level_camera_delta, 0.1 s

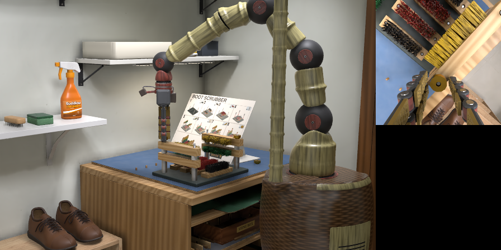R -90 364 1926, 1 100 1, 1 1 -100, 37. Base. Camera 541, 0 17 99, 100 -1 0

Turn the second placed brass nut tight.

R501500500500452500500 B500500500
